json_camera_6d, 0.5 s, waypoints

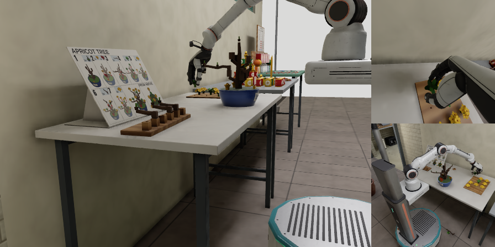R 56 -243 1850, -4 99 16, -40 -16 90, 44, tips 21 34 177, 33 99 178, 8 98 178, -14 60 80, -31 59 73. Base. Camera 945, -2 -98 -19
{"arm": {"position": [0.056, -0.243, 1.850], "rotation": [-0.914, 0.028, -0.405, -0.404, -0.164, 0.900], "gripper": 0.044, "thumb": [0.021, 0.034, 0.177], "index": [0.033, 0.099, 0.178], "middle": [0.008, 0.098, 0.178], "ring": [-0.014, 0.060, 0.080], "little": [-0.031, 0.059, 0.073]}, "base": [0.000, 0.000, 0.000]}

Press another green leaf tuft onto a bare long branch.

{"arm": {"position": [0.085, -0.294, 1.739], "rotation": [-0.911, 0.038, -0.410, -0.411, -0.150, 0.899], "gripper": 0.029, "thumb": [0.023, 0.061, 0.170], "index": [0.032, 0.086, 0.175], "middle": [0.008, 0.083, 0.173], "ring": [-0.015, 0.061, 0.080], "little": [-0.031, 0.059, 0.073]}, "base": [0.000, 0.000, 0.000]}
